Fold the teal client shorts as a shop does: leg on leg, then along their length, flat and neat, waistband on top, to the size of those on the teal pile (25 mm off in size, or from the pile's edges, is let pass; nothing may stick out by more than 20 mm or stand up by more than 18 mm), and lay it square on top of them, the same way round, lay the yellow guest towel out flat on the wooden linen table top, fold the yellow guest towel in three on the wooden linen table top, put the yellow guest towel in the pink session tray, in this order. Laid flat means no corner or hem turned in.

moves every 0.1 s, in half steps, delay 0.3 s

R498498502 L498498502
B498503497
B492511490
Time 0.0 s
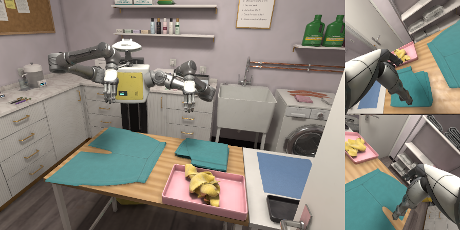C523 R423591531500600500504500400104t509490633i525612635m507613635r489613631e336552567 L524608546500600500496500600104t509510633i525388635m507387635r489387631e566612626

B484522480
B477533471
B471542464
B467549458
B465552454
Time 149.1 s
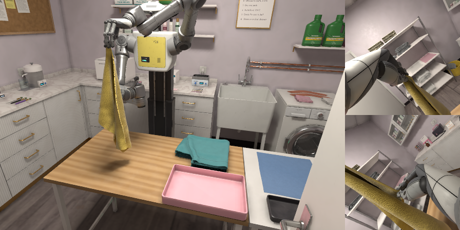C523 R428587511506500400400500494000t517541635i525553635m506552636r489551631e406613630 L432519494478587456539550577000t517458635i525447635m507446637r489449631e531463576

Rt506543477 Lt506458477
Rt506543477 Lt506458477
Rt506543477 Lt506458477
Rt506543477 Lt506458477
Rt506543477 Lt506458477
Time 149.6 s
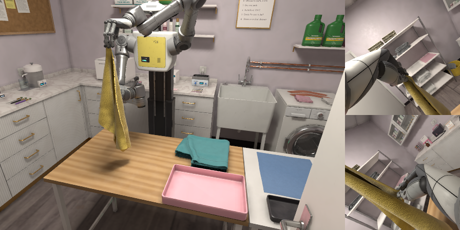C523 R428587511506500400400500494000t517541635i525553635m506552636r489551631e406613630 L432519494478587456539550577000t517458635i525447635m507446637r489449631e531463576

Rt506543477 Lt506458477
Rt506543477 Lt506458477
Rt506543477 Lt506458477
Rt506543477 Lt506458477
Rt506543477 Lt506458477
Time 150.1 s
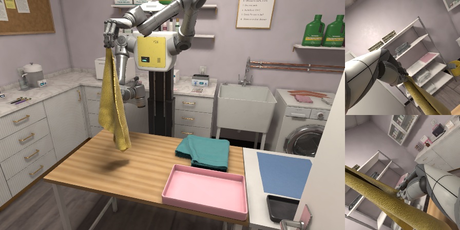C523 R428587511506500400400500494000t517541635i525553635m506552636r489551631e406613630 L432519494478587456539550577000t517458635i525447635m507446637r489449631e531463576

Rt506543477 Lt506458477
Rt506543477 Lt506458477
Rt506543477 Lt506458477
Rt506543477 Lt506458477
Rt506543477 Lt506458477
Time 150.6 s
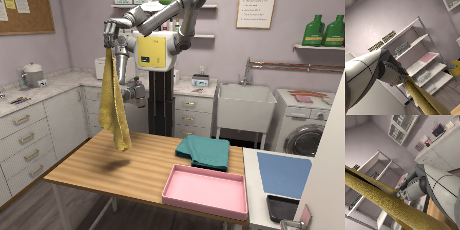C523 R428587511506500400400500494000t517541635i525553635m506552636r489551631e406613630 L432519494478587456539550577000t517458635i525447635m507446637r489449631e531463576

Rt506543477 Lt506458477
Rt506543477 Lt506458477
Rt506543477 Lt506458477
Rt506543477 Lt506458477
R495494503500500502500t506543477 Lt506458477
R491492504501498504500t506543477 L502498502t506458477
R485490503503496505500t506543477 L504498501t506458477
R481488503505494507500t506543477 L504498501502500502500t506458477
R477484502506494509500t506543477 L504498499t506458477
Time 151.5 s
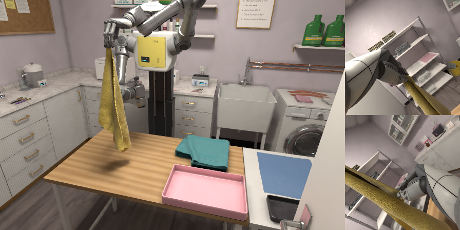C523 R428587511506500400400499494000t517541635i525553635m506552636r489551631e405613630 L432519494478587456539550577000t517458635i525447635m507446637r489449631e531463576

R475482503508494512500t506543477e464494497 L507498497502498502500t506458477
R471480503510492512500t506543477 L507498495502498502500t506458477
R467476500510490514500t506543477 L507498495502498502500t506458477
R464474499511490516500t506543477 L509500494504500503500t506458477
R462474499511490518500t506543477 L509500494503500505500t506458477
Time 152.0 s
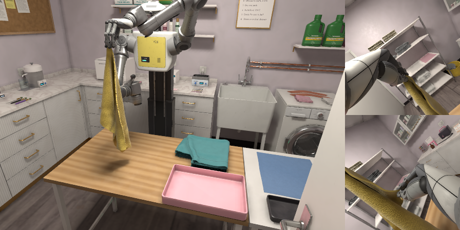C523 R423584511511506401401492489000t517541635i525553635m506552636r489551631e399613631 L434519493477587456538549578000t517458635i525447635m507446637r489449631e532464575

R462474497513488519500t506543477 L510500492503498505500t506458477
R462476495513488519500t506542477 L510502490501498504500t506458477
R461476493513488519500t506542477e441474489 L510502488502498502500t506458477
R461474493513488519500t506542477e439470487 L511504486504498503500t506458477
R463472491513488519500t506542477e444466486 L509504485503500505500t506458477
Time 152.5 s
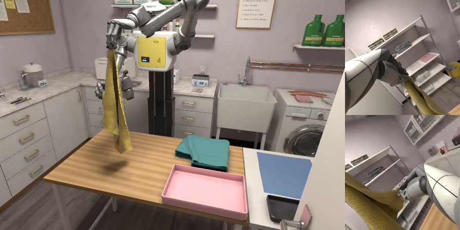C523 R414578510518519404405479478000t517542635i525553635m506552636r489551631e387611631 L436520491474587458536549580000t517458635i525447635m507446637r489449631e534465574

R465472490513488517500t506542477e446464486 L509504485501500504500t506458477
R466470488513488517500t506542477 L511504486501498504500t506458477
R468470488513488519500t506542477 L511506486503498505500t506458477
R468468486513488519500t506542477 L509506485t506458477
R470468486513488519500t506542477 L509506483502500502500t506458477
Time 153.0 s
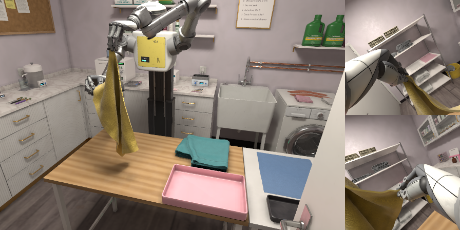C523 R404572507525535410413467463000t517542635i526553635m506552636r489551631e369601627 L439521486472587460533548581000t517458635i525447635m507446637r489449631e536469572

R470468484515488519500t506542477 L509508483503498505500t506458477
R471466482515488519500t506542477 L510508481503498505500t506458477
R473464481513488519500t506542477 L510508481503498505500t506458477
R475466479513488519500t506542477e459434478 L510510481t506458477
R478466478513488519500t506542477e462430477 L509510483501500504500t506458477
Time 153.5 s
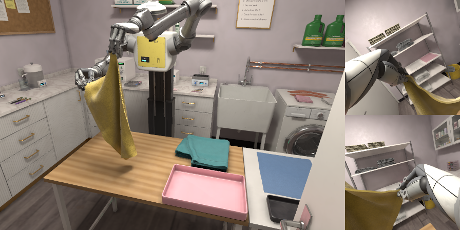C523 R396566503527549417424459451000t517542635i526553636m506552636r489551631e359591624 L441524481469587462531547583000t517458635i525447635m507446637r489449631e537472570

R478464478513488519500t506541477 L510510481501500504500t506458477
R480464478513488519500t506541477 L510512479503498505500t506458477
R482464476515488519500t506541477 L510512479503498505500t506458477
R484462475515488519500t506541477 L508512479t506458477
R485462473513488519500t506541477 L510512479502498502500t506458477e484516487
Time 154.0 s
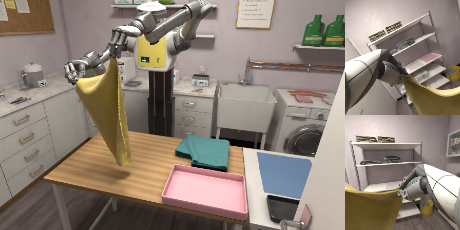C523 R389557496526564428439453436000t517543635i526553636m506552636r489551631e347571617 L443527475466587464528546584000t517458635i525447635m507446637r489449631e538477567

R487462473513488519500t506541477 L508512479503498505500t506458477e484518487
R487462471513488519500t506541477 L508514477503498505500t506458477e486524485
R491464470513488519500t506541477 L510516477503500505500t506458477e486526485
R493464470513490519500t506541477 L510514477501500504500t506458477
R495466473511490516500t506541477 L508514481501498504500t506458477
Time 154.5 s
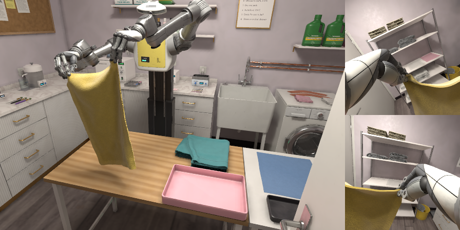C523 R385549488521576439455452425000t517543635i526554636m506552636r489551631e345553611 L445531469464587466526544586000t517458635i525447635m507446637r489449631e537481565

R498468477510490514500t506541477 L507512483t506458477
R498472479508492514500t506541477 L505510487502498502500t506458477
R499476482508494512500t506541477 L504510489502500502500t506458477
R499480486506494509500t506541477 L504506491t506458477
R500484488504494509500t506541477 L505504493500500502500t506458477
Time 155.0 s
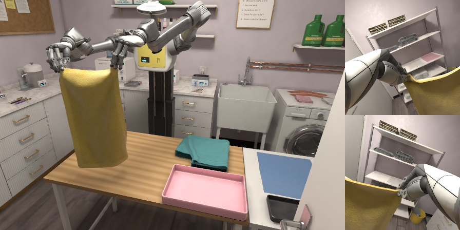C523 R383542481515584448468455417000t517543635i526554636m506552636r489551631e347541606 L446535463461586467524543587000t517458635i525447635m507446637r489449631e536485563

R499488492503496507500t506541477 L505504495t506458477
R501488496501498504500t506541477 L503504496t506458477
Rt506541477 L502500500502498500500t506458477
Rt506541477 L501498504t506458477
Rt506541477 L499496506500500500500t506458477
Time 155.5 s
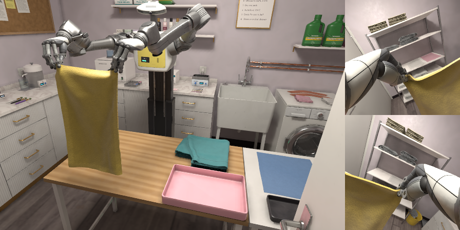C523 R382538477511588454476457413000t517543635i526554636m506552636r489551631e351533602 L447537460460586468523543587000t517458635i525447635m507446637r489449631e535488561

R501498504t506541477 Lt506458477
Rt506541477 Lt506458477
Rt506541477 Lt506458477
R504498503t506541477 L501500504t506458477
R503498505502500500500t506541477 Lt506458477
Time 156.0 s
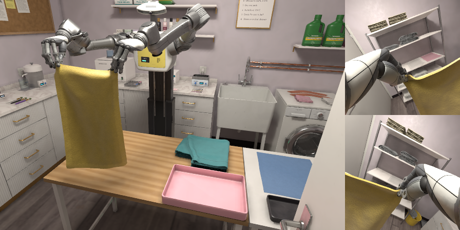C523 R382538476510588454477457413000t517543635i526554636m506552636r489551631e351532601 L447537459460586469523542588000t517458635i525447635m507446637r489449631e535488561

Rt506541477 Lt506458477
R501498504t506541477 Lt506458477
Rt506541477 Lt506458477
Rt506541477 Lt506458477
Rt506541477 Lt506458477
